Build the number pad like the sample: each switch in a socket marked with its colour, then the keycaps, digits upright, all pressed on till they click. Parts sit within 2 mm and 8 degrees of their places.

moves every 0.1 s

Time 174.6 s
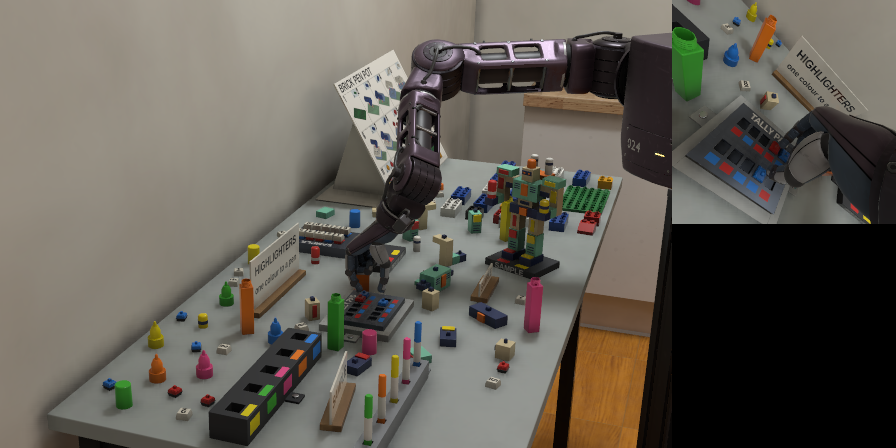C520 R516674642513599495407514534015t513520604i513559605m505536562r492534555l482533550e546594694

R501508500
R501511500e500504494
R502513500e500506493
R503515499
R503515499
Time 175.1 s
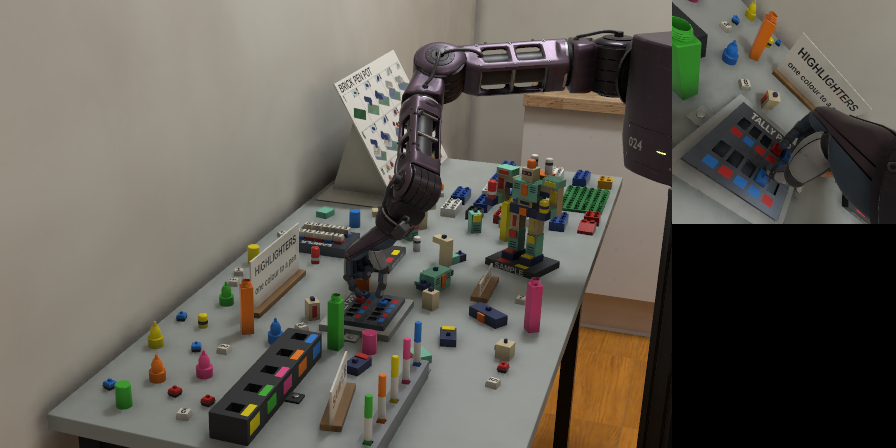C520 R515676643511599495407512535014t512520604i513556604m505536562r492534556l482533550e546595693

hold
Ri500504502
hold
R504511499i500505502
R503501499i500506503
R502491498501499498500
R510485490503492505500i500505502
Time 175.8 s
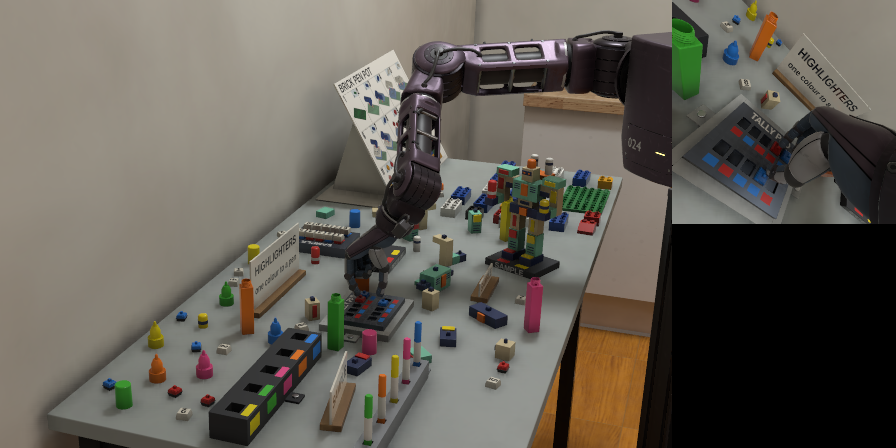C520 R515675642512599496407513534016t513520605i513561607m505536563r492534556l482533550e546594694

R521482479504484512500i500500499
R532481469502476510500i500497499
R537482464500471504500i500497499e501485487
R539485462500468501500e502483484
R540488461500467500500
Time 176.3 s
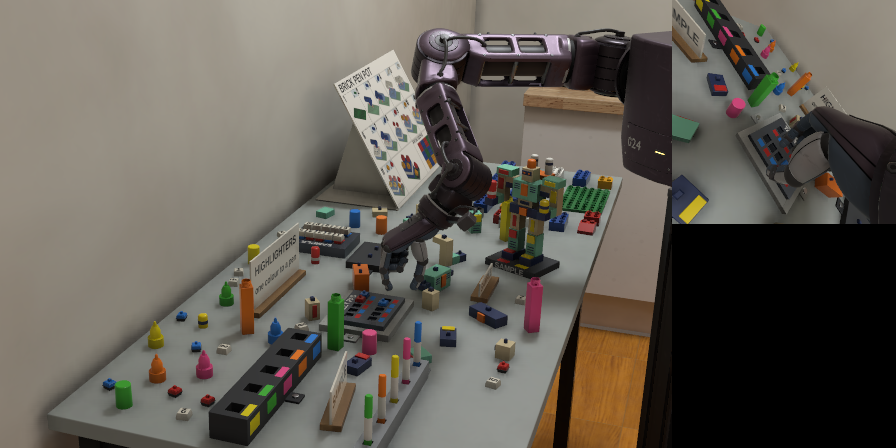C520 R530666627500600500400500491015t512520604i513559606m505536563r492534556l482533550e546587687

R540493461500467500500
R540496460500467500500
R540500460500467499500e505498475
R540503459500467499500e506499473
R540507460500468500500e505509477
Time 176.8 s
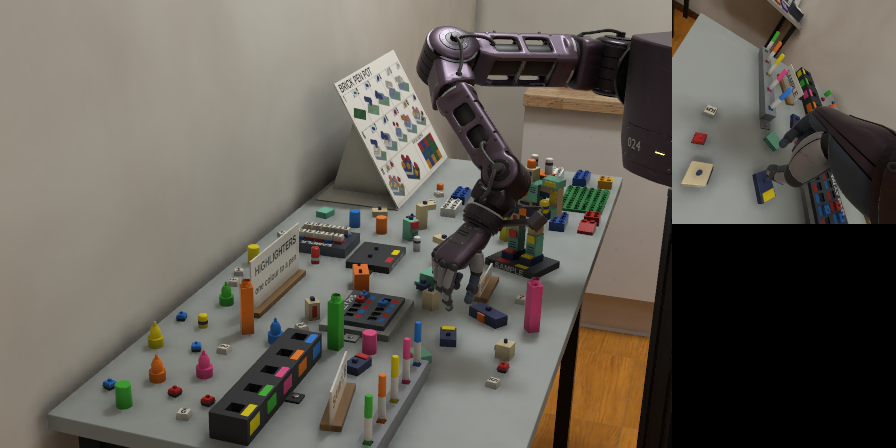C520 R551665606500600501423500436015t512520604i513559606m505536563r492534556l482533550e548585675

R538510462499469500500e504523482
R531510469499475499500e503525489
R522509478499482499500e503522492
R512505488500490500500e502512495
Re500506501
